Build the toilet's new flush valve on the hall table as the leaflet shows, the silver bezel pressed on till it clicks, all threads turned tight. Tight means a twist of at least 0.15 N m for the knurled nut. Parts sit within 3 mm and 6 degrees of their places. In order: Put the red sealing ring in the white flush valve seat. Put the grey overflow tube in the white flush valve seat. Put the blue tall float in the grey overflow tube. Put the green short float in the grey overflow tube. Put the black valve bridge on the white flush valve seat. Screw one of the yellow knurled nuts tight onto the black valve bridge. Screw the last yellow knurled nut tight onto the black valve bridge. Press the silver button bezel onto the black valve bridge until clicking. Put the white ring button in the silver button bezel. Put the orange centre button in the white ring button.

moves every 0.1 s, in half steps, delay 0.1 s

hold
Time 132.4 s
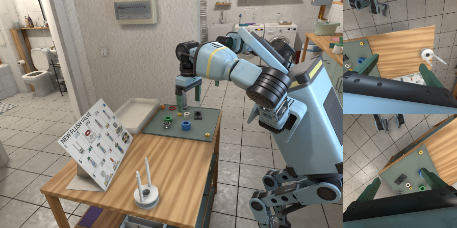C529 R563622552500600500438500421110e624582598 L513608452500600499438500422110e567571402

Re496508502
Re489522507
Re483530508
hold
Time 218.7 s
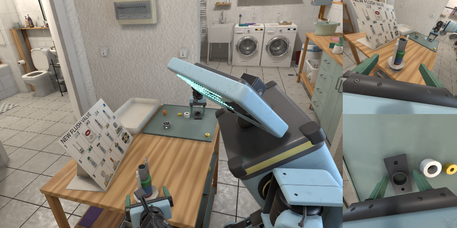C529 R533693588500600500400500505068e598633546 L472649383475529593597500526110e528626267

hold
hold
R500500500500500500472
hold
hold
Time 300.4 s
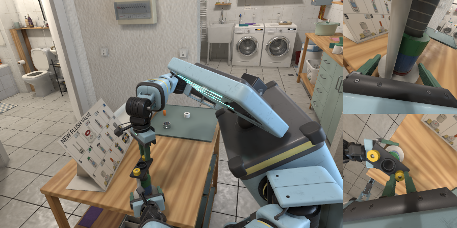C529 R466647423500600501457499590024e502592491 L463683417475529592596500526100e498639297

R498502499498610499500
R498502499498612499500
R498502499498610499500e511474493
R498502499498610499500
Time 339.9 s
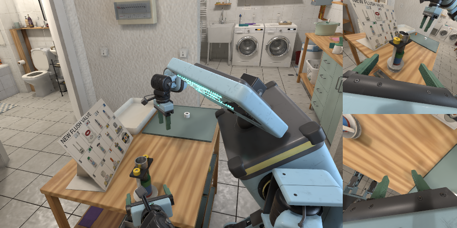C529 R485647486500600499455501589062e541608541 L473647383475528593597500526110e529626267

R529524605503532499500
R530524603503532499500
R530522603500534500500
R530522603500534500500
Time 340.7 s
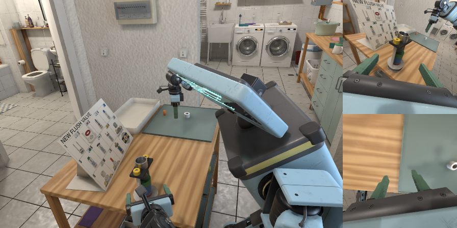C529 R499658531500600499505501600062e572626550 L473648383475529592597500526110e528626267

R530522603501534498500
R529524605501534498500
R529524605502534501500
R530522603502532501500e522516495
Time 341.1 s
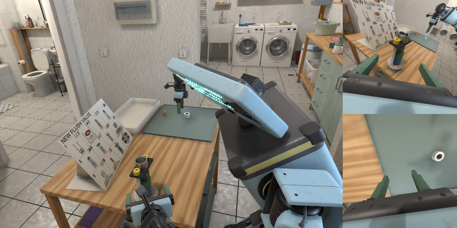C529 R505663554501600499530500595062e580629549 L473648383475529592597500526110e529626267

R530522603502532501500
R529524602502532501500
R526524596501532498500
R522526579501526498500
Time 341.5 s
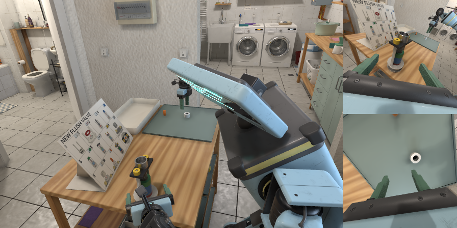C529 R513668576500600499553500585062e582631549 L473648383475529592597500526110e529626267

R514532558502518501500 L500500500
R508536536502512501500
R502534515
R500528504
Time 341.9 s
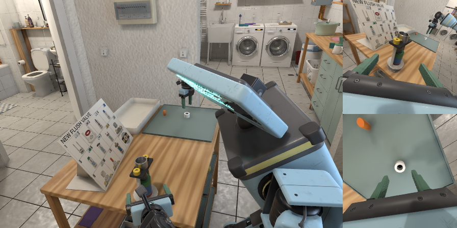C529 R516675587501600499563500578062e581630549 L473647383475529592597500526110e529626267

hold
hold
R498500499
hold
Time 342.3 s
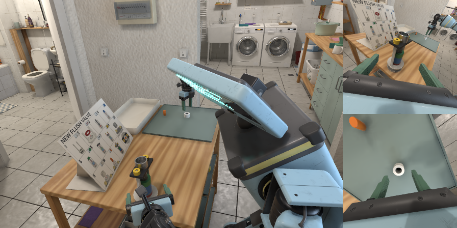C529 R516678588500600500563500578062e582630549 L473647383475529592597500526110e529626267

R498506499500500500492
R499518497
R498528496
R498534496e504508498
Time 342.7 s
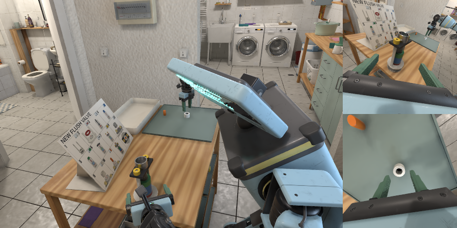C529 R515681587501600500563500578054e582631549 L473647383475529592597500526110e529626267

R498534496e501508498
R499528497e503504499
R500522500e504504498
R500518500e504506498
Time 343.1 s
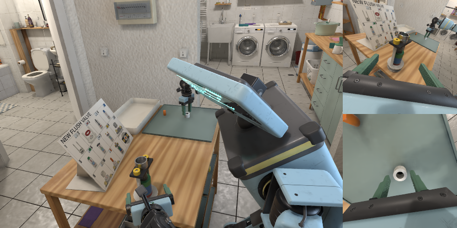C529 R515688587501600500563500578054e582632549 L473648383475529592597500526110e529626267

R500510500
R500506500
hold
hold
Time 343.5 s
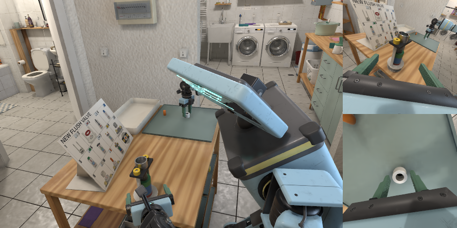C529 R515689587500600500563500578054e582632549 L473647383475529592597500526110e529626267

hold
hold
hold
R501498498
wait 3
R500500500500500500472
hold
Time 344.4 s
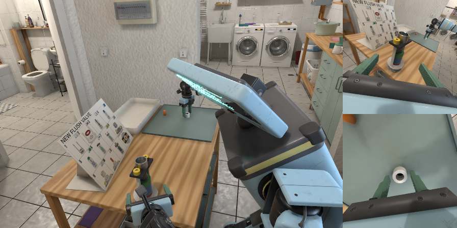C529 R515689586500600500563500578053e582632549 L473648383475529592597500526110e529626267

hold
hold
hold
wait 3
R500484500
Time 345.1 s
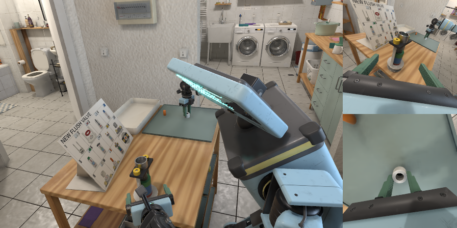C529 R515689586500600500563500578036e582632549 L473648383475529592597500526110e529626267

R501466498
R501450498
R500440496
R494432475500502500500
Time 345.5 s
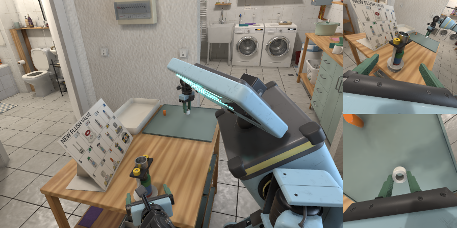C529 R515679586500600500563500578036e583632549 L473647383475529592597500526110e529626267

R485430451500504500500
R477444427498506499500
R473460410498508499500
R471472402498508499500
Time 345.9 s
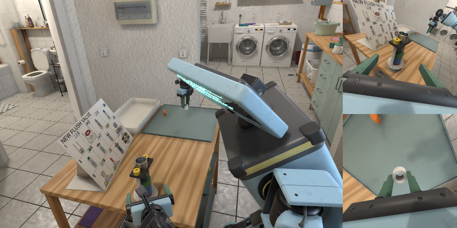C529 R511667571500600500566500575036e582630549 L473648383475529592597500526110e529626267

R470476399498508499500
R469476398498510499500
R470476397498510499500
R471476398498508499500
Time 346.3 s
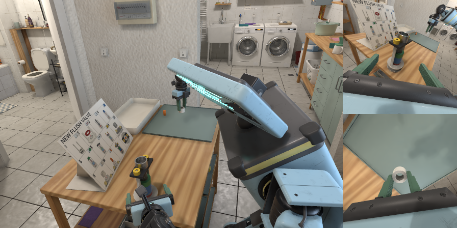C529 R504661550500600500571499570036e578628550 L473648383475529592597500526110e529626267

R470478399498508499500
R469476401497508501500
R469476398497508501500
R469476398498508499500
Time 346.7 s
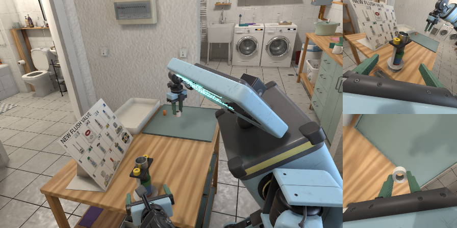C529 R498656528500600500576500565036e568624549 L473647383475529592597500526110e529626267

R470476399500508500500e436470489
R470476399500510500500e436462486
R470476399498510499500e429466482
R470476399498508499500e428464476
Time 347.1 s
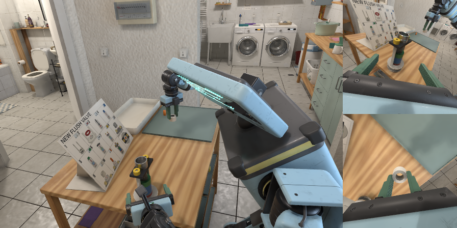C529 R491650506500600500580499560036e553617546 L473647383475529592597500526110e529626267

R469476401498508499500e426458468
R471474402499508502500e427456462
R470476399499508502500e426460457
R470476399498508499500e425460449
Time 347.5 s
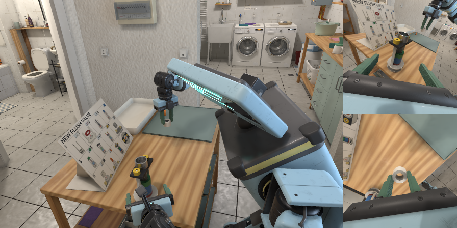C529 R485645484500600500584500555036e536608538 L473647383475529592597500526110e529626267

R469476401498510499500
R469474401500510500500
R472474401499508502500
R472476401499508502500
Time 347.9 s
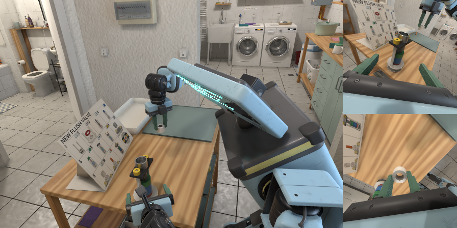C529 R478640462500600500587500549036e521600524 L473648383475529592597500526110e529626267

R469476401498508499500
R469476401498508499500e450466417
R469478401500508500500
R472476401499508502500
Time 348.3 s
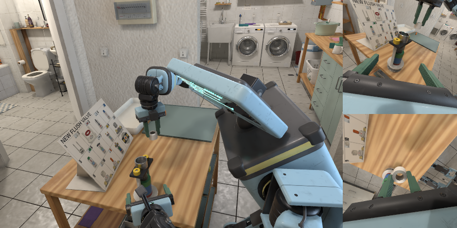C529 R471634441501600500590499543036e509593506 L473648383475529592597500526110e528626267

R471476402499508502500
R472478408499508502500
R474482416500508500500
R480492434500506500500
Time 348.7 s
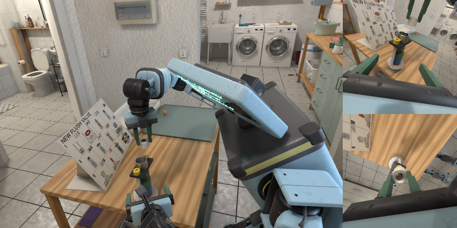C529 R465630420501600500593499537036e502589486 L473648383475529592597500526110e529626267

R485504451499504502500
R491518473
R496524491
R500518500500500500500
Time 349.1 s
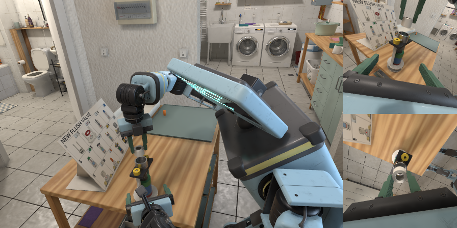C529 R463632413500600500593500536036e500590480 L473648383475529592597500526110e529626267

hold
R500500500
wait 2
R501504498
R504508498
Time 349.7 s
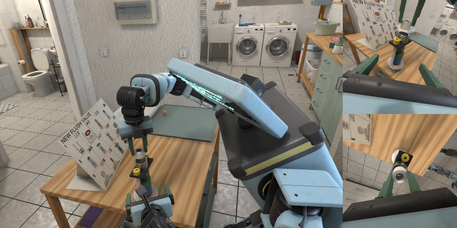C529 R463633413500600500593500536036e500591480 L473648383475529592597500526110e529626267

R503510499
R500510500
R500510500
R500510500
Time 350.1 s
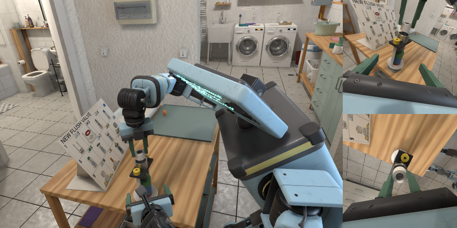C529 R463635413500600500593500536036e500592480 L473648383475529592597500526110e529626267

R500510500
R500510500
R500510500
R500510500
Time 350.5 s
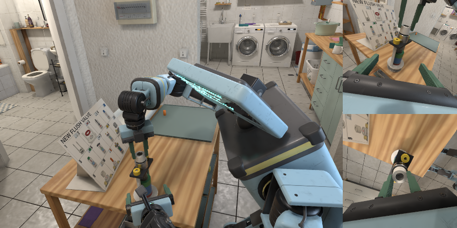C529 R464638413500600500593500536036e499593481 L473648383475529592597500526110e529626267

R499510502
R499510502
R500510500
R500510500
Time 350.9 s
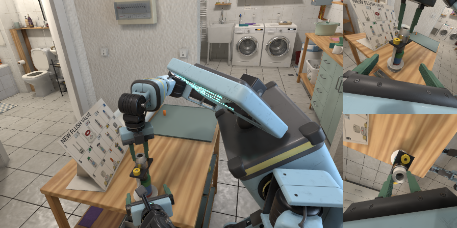C529 R463640413500600500593500536036e499594481 L473648383475529592597500526110e529626267

R500510500
R500508500
R500506500
R500502500
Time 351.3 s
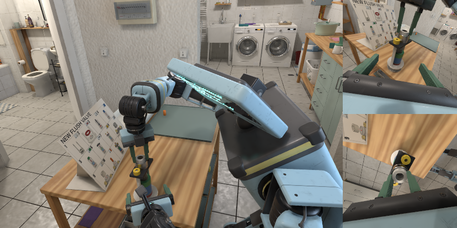C529 R463642413500600500593500536036e499594481 L473648383475529592597500526110e529626267

hold
hold
R500500500500500500512
hold
hold
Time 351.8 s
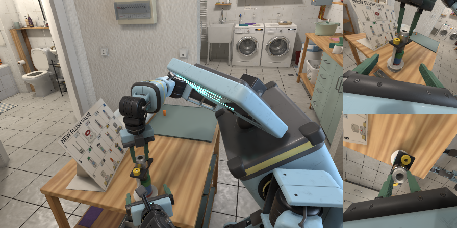C529 R463642413500600500593500536048e499594481 L473648383475529592597500526110e529626267

hold
R500492500
R500476500
R500458504
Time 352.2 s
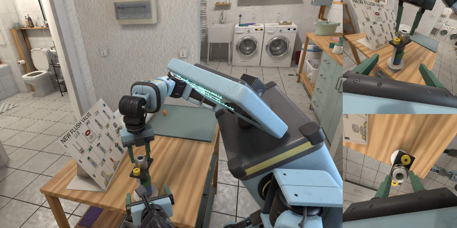C529 R463640413500600500593500536048e499593481 L473648383475529592597500526110e529626267

R501448514
R502456539504498500500
R503480575506496501500e521484553
R505502599508496502500
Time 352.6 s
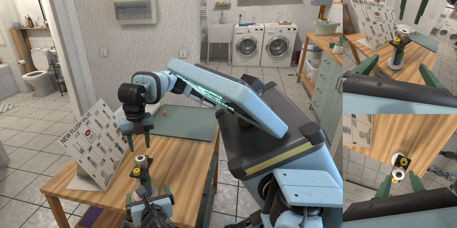C529 R464631422499600502593500537048e502589487 L473648383475529592597500526110e529626267

R504514611510496504500
R506518609510494504500
R504520608509494505500
R504520608510494504500
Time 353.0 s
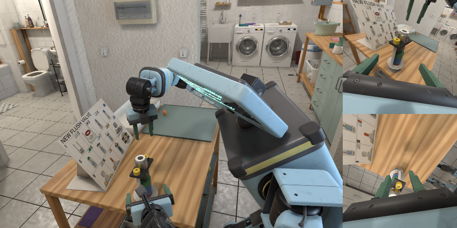C529 R465635446496600508591501541048e509592505 L473648383475529592597500526110e529626267

R504520611510494504500
R506520609510496504500
R506520609510496504500e547518564
R504520608510494504500e551520562
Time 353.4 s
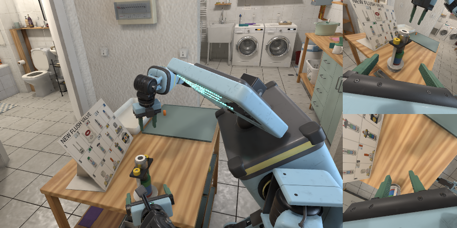C529 R466639470493599515590500544048e518597521 L473648383475529592597500526110e529626267

R504520608509494505500e553522559
R503520610509496505500
R504518608509496505500
R506520609510496504500
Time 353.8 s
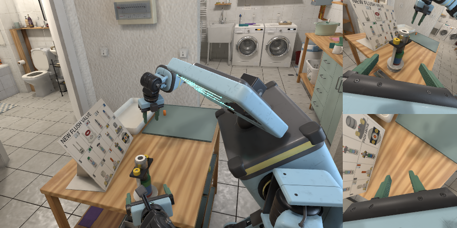C529 R467644494488597520588500548048e530603533 L473647383475529592597500526110e529626267

R504520608510494504500
R504520608509494505500
R504520608509496505500e559526534
R503520610509496505500
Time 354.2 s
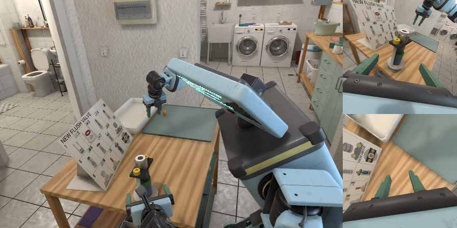C529 R468648518485595526586500551048e542610541 L473648383475529592597500526110e529626267

R504518608509494505500
R504518608509494505500
R504518608509496505500
R504520608510496506500
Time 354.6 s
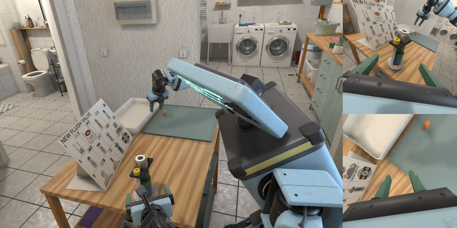C529 R469652541480593530584500555048e552616546 L473647383475529592597500526110e529626267

R504518608509494508500
R506518609507494507500
R504520611509496505500
R503520610509496505500
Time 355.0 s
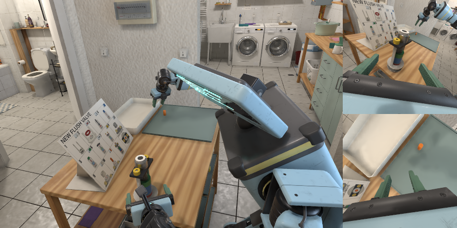C529 R470657565475590535581500558048e559621548 L473647383475529592597500526110e529626267

R502518607507496507500
R502518607509494508500
R504518608509494508500e504502500
R504520608507496507500e497498498
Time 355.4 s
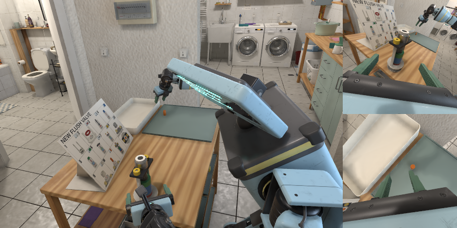C529 R471661589470587539579500562048e562623549 L473647383475529592597500526110e529626267

R502518607507496507500e485498498
R503520603509496505500e475498494
R501520597507496507500e471498494
R498522579507496507500e466500493
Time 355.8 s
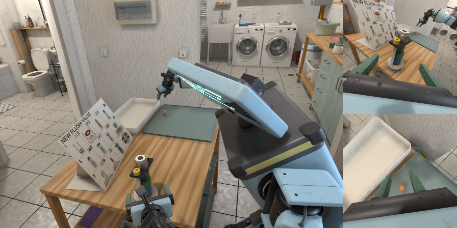C529 R472666612465584542577500564048e557623548 L473648383475529592597500526110e529626267

R500530554e471502494
R498534529502498504500
R497534512
R498526503
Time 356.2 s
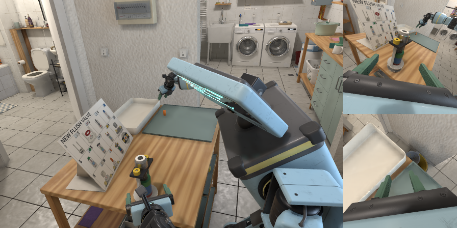C529 R473673620462582543576500565048e553624547 L473648383475529592597500526110e529626267

hold
hold
hold
hold
R501496487498504496495
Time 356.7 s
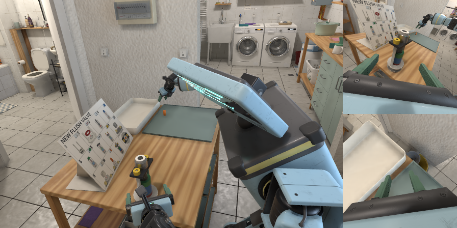C529 R472674620462582543576500565048e552624547 L473647383475529592597500526110e529626267

R505492473493506493500
R506486459487510490500
R509482451484512488500
R510480442482514487500
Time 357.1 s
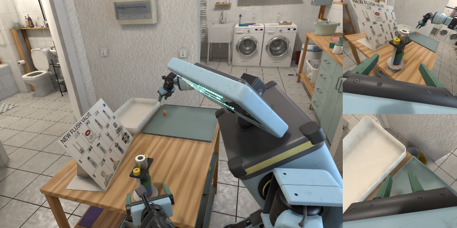C529 R473672613470587540579500561043e553623547 L473647383475529592597500526110e529626267

R511482436481516486500
R509496447483514490500
R505516461486510492500
R503530480
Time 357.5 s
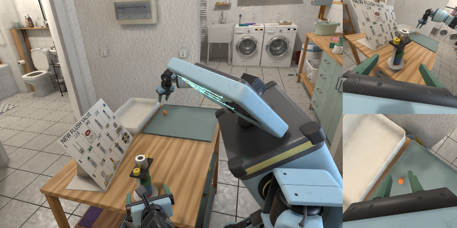C529 R475670601481593531585500552043e553622547 L473648383475529592597500526110e529626267

R500530493
R500520500
hold
R500500500
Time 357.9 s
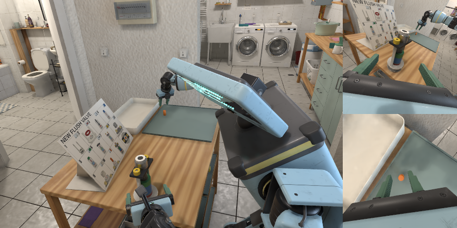C529 R476675600483594530586500551043e553623547 L473648383475529592597500526110e529626267

hold
R501502498500500500492
R503512495
R504526490
R503532488
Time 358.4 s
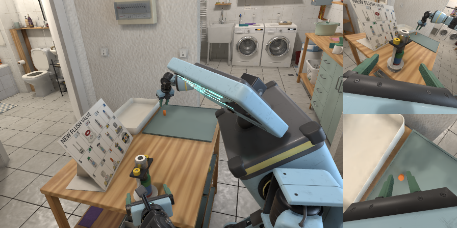C529 R476676599483594530586500551035e554623547 L473647383475529592597500526110e529626267

R503534488
R502530492
R501524498
R500518500
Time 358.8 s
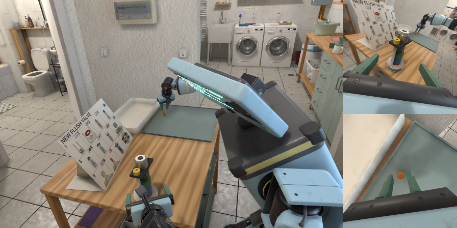C529 R477683597483594530586500551035e555625548 L473647383475529592597500526110e529626267

R500512500
R501508498
hold
R500500500
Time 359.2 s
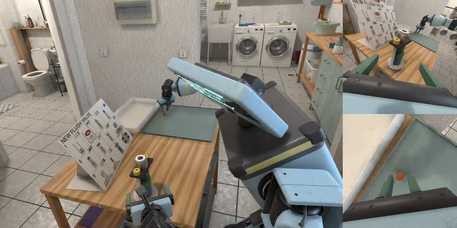C529 R477686597483594530586500551035e555625548 L473647383475529592597500526110e529626267

hold
R500500500500500500473
hold
hold
hold
